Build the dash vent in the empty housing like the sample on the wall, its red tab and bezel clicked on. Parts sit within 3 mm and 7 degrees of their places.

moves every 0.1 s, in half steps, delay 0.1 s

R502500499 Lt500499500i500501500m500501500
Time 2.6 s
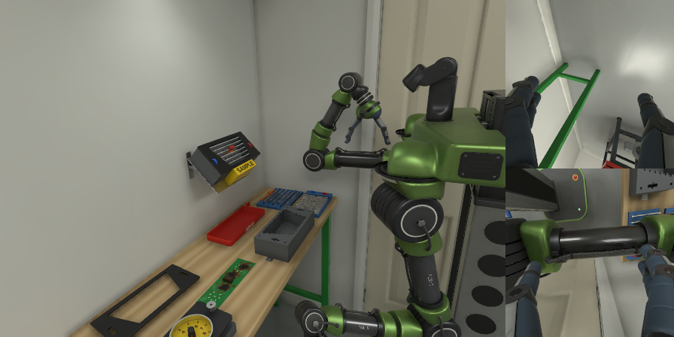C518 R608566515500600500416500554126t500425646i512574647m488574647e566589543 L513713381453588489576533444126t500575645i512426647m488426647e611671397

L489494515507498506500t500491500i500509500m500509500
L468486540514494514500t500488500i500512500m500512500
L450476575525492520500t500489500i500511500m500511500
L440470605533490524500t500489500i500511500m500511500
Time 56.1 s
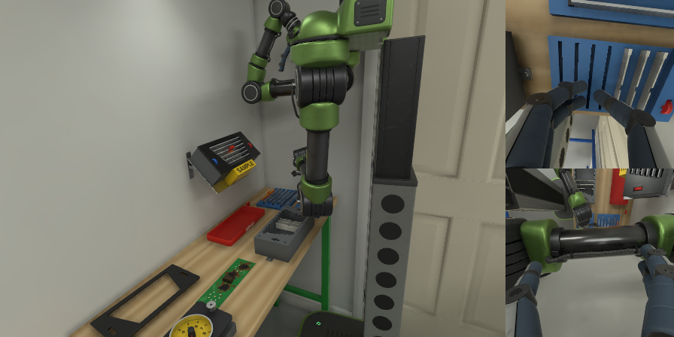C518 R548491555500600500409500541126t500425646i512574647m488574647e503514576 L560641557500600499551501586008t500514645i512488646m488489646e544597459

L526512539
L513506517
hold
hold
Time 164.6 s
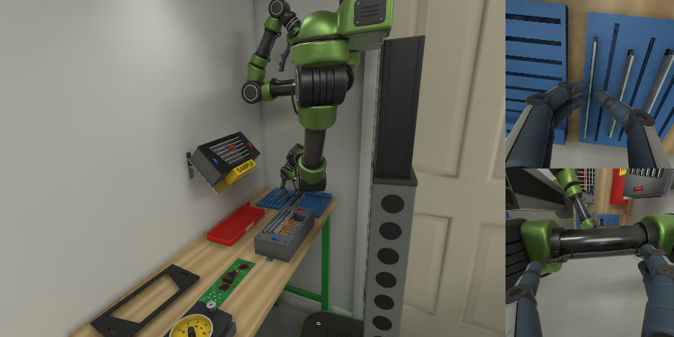C518 R549491555500600500409500541126t500425646i512574647m488574647e502514576 L539646574506600496414507551008t500513645i512488647m488488647e545589481

L501518497t500495500i500505500m500506500
L501512497t500495500i500505500
Lt500495500i500506500m500505500
Lt500497498i500503498m500504498
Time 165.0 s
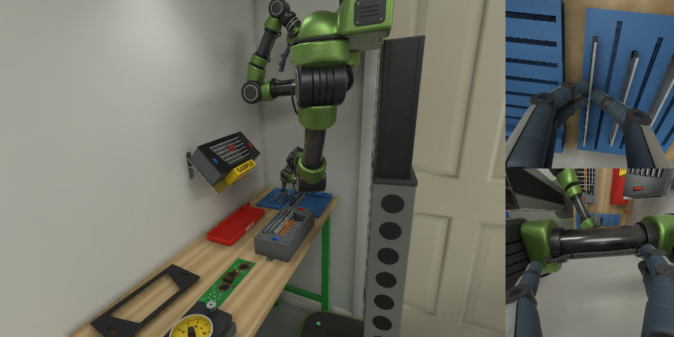C518 R549491555500600500409500541126t500425646i512574647m488574647e502514576 L539649574506600496414507551000t500509646i512492647m488492647e545588481

L501500497t500491495i500507496m500508496
Lt500486492i500511494m500512493
Lt500485492m500512494
L501494497i500511495m500513494
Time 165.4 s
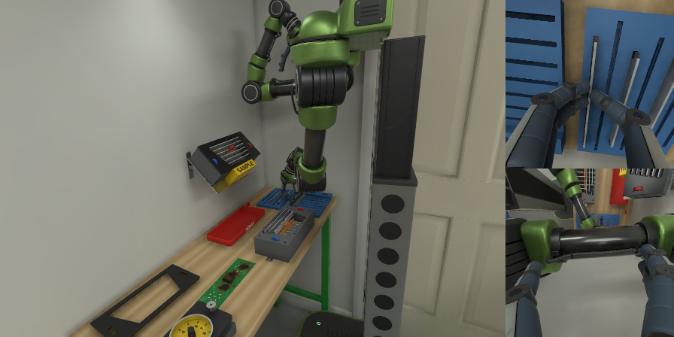C518 R549491555500600500409500541126t500425646i512574647m488574647e502514576 L539649574506600496414507551000t500508645i512493646m488493646e545588481

L500480496
L499460492
L494436479501500502500
L489420459503500503500
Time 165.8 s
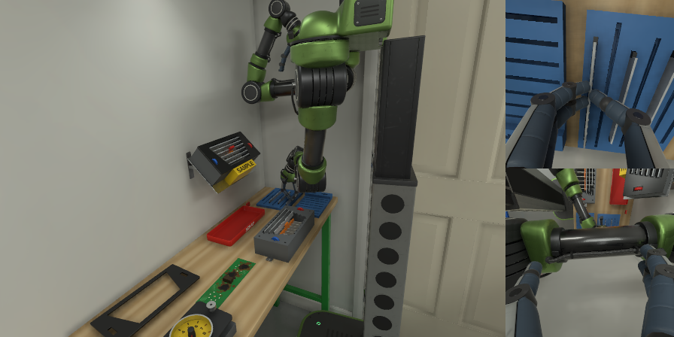C518 R549491555500600500409500541126t500425646i512574647m488574647e502514576 L539646573505600497414506551000t500507644i512493646m488493646e545589479

L484410431505500507500
L479412405507500508500
L478432382505500507500
L475460364
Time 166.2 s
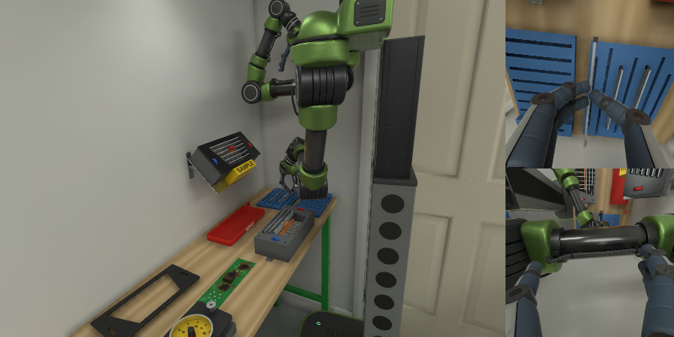C518 R549491555500600500409500541126t500425646i512574647m488574647e502514576 L535631562502600500414502551000t500507644i512493646m488493646e544595466

L476484355
L475496351
L475502351
L475502351
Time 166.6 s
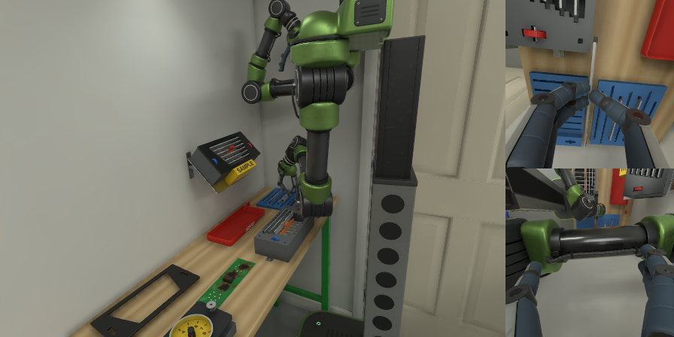C518 R549491555500600500409500541126t500425646i512574647m488574647e503514577 L531628538501600501414500551000t500507644i512493646m488493646e542600444

L477502352
L477502352
L478502354
L478502360
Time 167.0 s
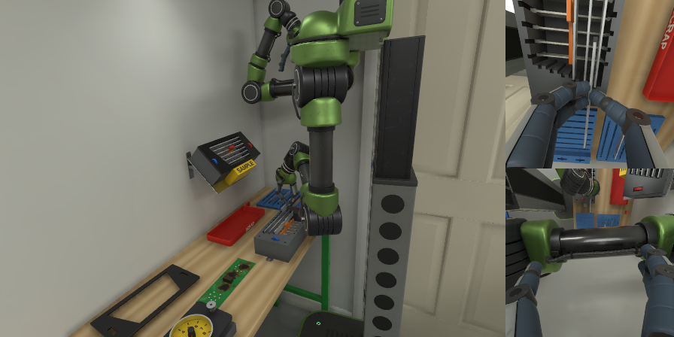C518 R548491555500600500409500541126t500425646i512574647m488574647e503514577 L526628513501600501414501551000t500507644i512493646m488493646e542599419

L482502381
L486504403
L491510426
L494516446
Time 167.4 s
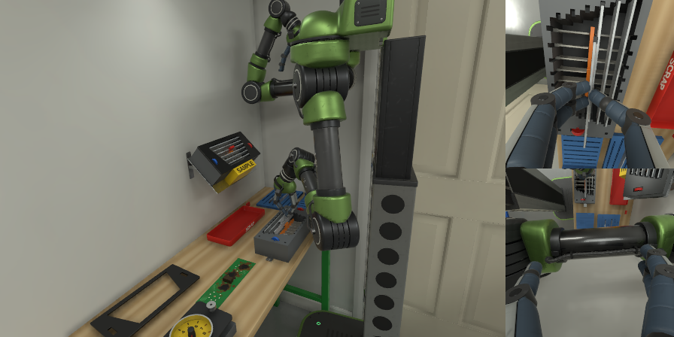C518 R548491555500600500409500541126t500425646i512574647m488574647e503514577 L523629493501600501414501551000t500507644i512493646m488493646e545594399

L499514468
L501508485
hold
hold
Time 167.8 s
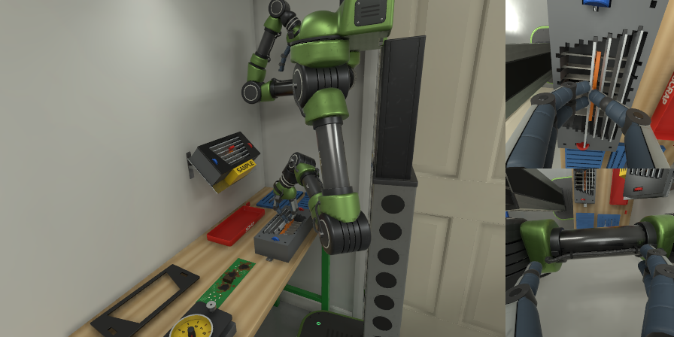C518 R548491555500600500409500541126t500425646i512574647m488574647e503514577 L522631488501600500414501551000t500507644i512493646m488493646e546592395

hold
hold
hold
L503500501t500487494
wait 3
L503504501
L503506501498502501500
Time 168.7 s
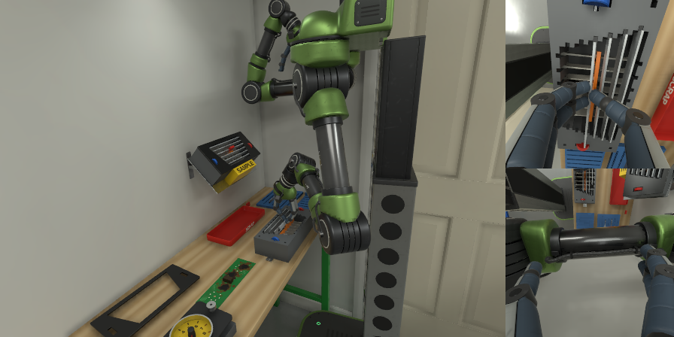C518 R548491555500600500409500541126t500425646i512574647m488574647e503514577 L522631488501600500414501551000t500508644i512493646m488493646e546592395

L503510501
L502510499
L502510499
L501508497502500499500
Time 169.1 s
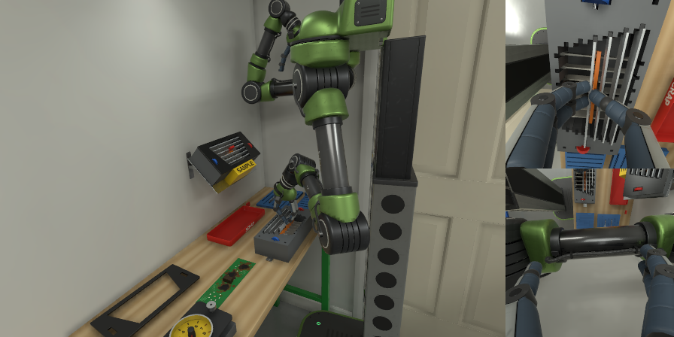C518 R548491555500600500409500541126t500425646i512574647m488574647e503514577 L522633489501600499415501552000t500508644i512493646m488493646e546592395

L503506497
L503504497504498499500
L503502497502498499500
L501502497
